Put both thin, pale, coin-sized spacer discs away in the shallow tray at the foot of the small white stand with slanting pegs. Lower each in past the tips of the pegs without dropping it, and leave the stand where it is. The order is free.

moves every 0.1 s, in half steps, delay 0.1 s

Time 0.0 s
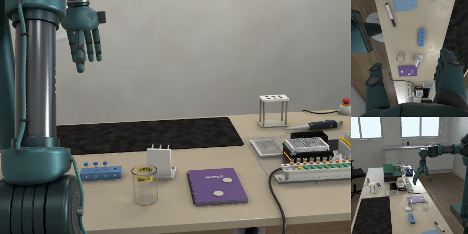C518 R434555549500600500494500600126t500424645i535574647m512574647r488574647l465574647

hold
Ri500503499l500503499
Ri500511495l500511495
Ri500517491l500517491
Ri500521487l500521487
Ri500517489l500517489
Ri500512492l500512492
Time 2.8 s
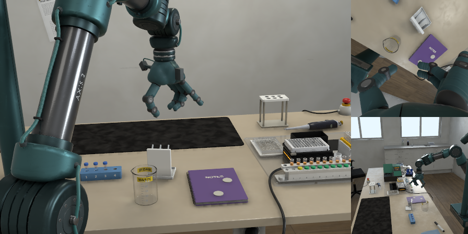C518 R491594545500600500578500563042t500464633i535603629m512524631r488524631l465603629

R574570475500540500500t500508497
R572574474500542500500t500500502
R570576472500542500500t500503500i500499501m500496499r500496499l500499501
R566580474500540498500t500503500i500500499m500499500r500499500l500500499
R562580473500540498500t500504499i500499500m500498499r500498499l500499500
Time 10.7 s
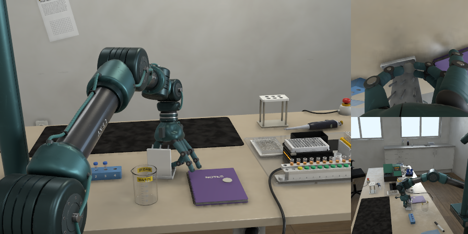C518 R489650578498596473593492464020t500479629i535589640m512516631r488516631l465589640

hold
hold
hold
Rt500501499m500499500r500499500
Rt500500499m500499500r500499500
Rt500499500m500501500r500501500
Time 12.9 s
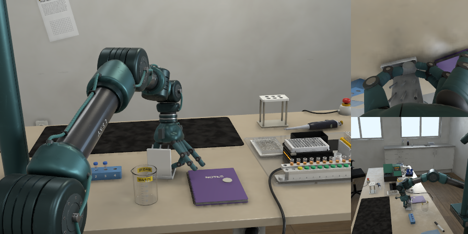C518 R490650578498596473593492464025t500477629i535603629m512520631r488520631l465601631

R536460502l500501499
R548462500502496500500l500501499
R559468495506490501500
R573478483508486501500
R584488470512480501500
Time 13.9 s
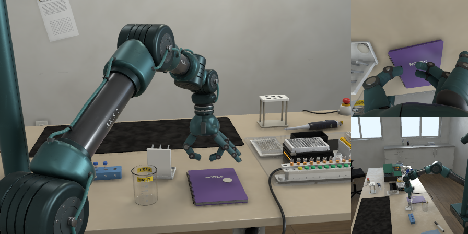C518 R520640566501599488599498489025t500477629i535603629m512520631r488520631l465602629

R557496442514478502500
R548496451512482501500
R539496462510486501500
R527498473506490501500
R518500484504494500500
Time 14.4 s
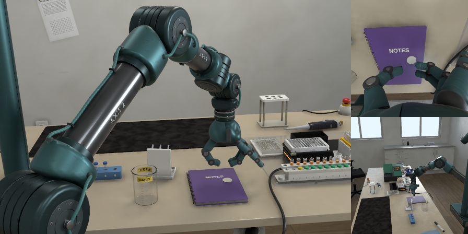C518 R532639554501600499600499505025t500477629i535603629m512520631r488520631l465602629

R509500491
hold
hold
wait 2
R500516500t500497500m500503500r500503500
R498530500
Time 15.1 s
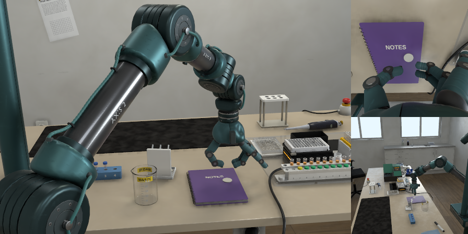C518 R534639552500600500600500507025t500477629i535603629m512520631r488520631l465602629

R498542500m500503500
R496540500
R498538500
R498530500
R500524500
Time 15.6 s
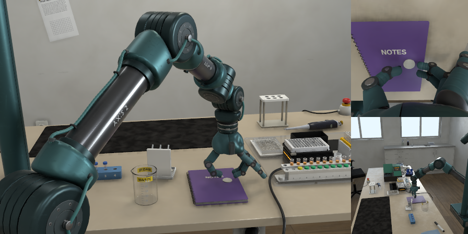C518 R534648552500600500600500507031t500474628i535603629m512523631r488523631l465602629

R500520500
hold
hold
Rr500501500
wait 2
Rt500505500m500497500r500497500
Rm500495500r500495500
Rt500505500
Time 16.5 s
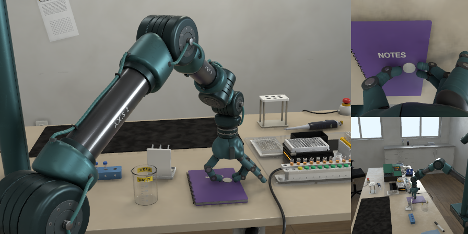C518 R534651552501600500600499507029t500475628i535603629m512522630r488522630l465602629

Rt500504500m500495500r500495500
Rm500495500r500495500
hold
Rt500498500m500500501r500500501
Rt500501499i500498502m500499499r500499499l500498502
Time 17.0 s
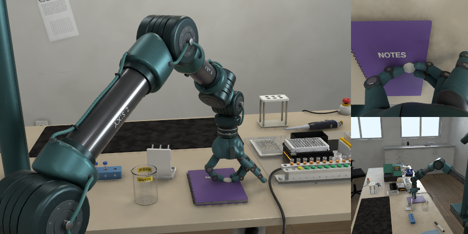C518 R534651552500600500600500507020t500478628i535603629m512517631r488517631l465602629

Ri500494505m500498499r500498499l500494505
Rt500502499
Rt500503499i500494505m500497499r500497499l500494505
Ri500494505l500494505
Ri500494505l500493505
Ri500493505l500493505
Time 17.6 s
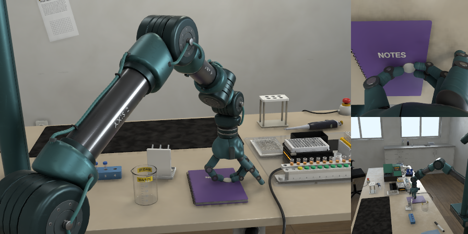C518 R534651552500600500600500507020t500478628i535596635m512517630r488517630l465596635

Ri500496503
R500498500i500499501l500495503
R500492500i500499500l500497501
R500484500i500501499
R500476500i500502498l500498501
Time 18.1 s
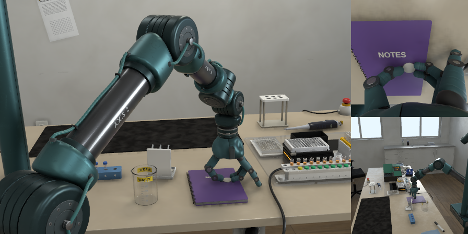C518 R534651552500600500600500507020t500478628i535591639m512517630r488516630l465587641

R498468500l500499500
R494454503i500506496l500501500
R485444510500498500500
R461442525496494500500l500502499
R437448541492490497500
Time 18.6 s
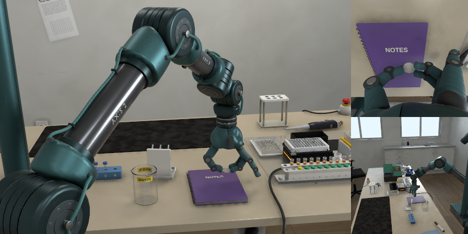C518 R532642553501600500600499507020t500478628i535591639m512516630r488516630l465587641

R417448552492488497500
R410448558492486497500
R408448559490486497500
R406450561491486495500
R406454559491488495500
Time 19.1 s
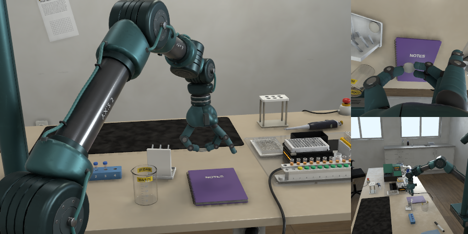C518 R514629564503600494598498517020t500478628i535593637m512516630r488516630l465587640

R402464559491486495500i500501499m500498500r500498500l500501499
R397482556490486497500
R393500552492486497500
R394522546493486495500m500498499r500498499
R400542540491486495500
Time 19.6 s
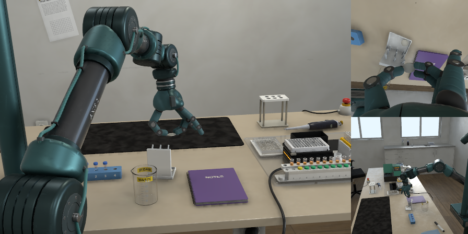C518 R489622578508599488596496528020t500479628i535592638m512516631r488516631l465588639

R424562525489482495500
R453574508487480494500
R474572497489480493500
R485562494491484495500
R491544495493488495500
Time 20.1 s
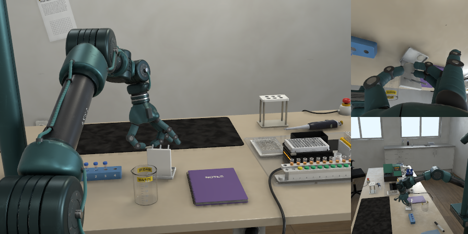C518 R473636583515597480590495542020t500479628i535591639m512516631r488516631l465588639

R496530498494492497500
R496516500
hold
hold
hold
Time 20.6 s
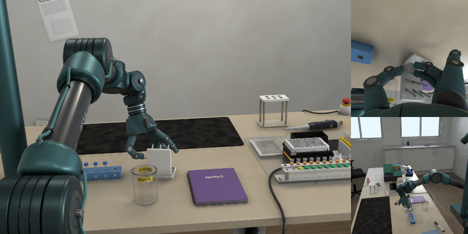C518 R472643582518596478587494548020t500479628i535591639m512516631r488516631l465588639

hold
R506510497
R513520493
R517526492
R517524492
R517524494
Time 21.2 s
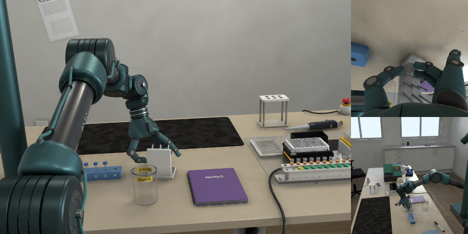C518 R474646581518596478587494548020t500479628i535591639m512516631r488516631l465588639

R517522494
R515520496
R510516497
R506510499
hold
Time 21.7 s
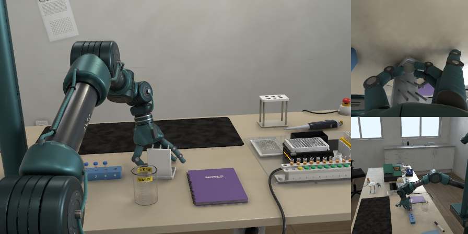C518 R477651580518596478587494548020t500478628i535591639m512516631r488516631l465588639

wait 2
Rt500501500i500502499m500499500
Rt500499500i500501500m500499500r500499500
Rm500501500r500501500
hold
Rt500498500m500502500r500502500
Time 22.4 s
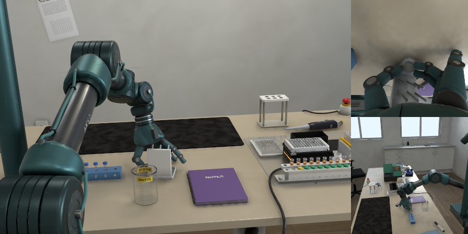C518 R478651580518596478587494548020t500478629i535592638m512516630r488516631l465588639

Rm500503501r500502500
Rt500498500m500504501r500503500
Rt500498500r500502500
Rm500503500
Rm500502500
R496494502t500500501m500501500
R488484503t500501500m500499500
R477468507t500501500i500503498m500499500r500501500l500503498
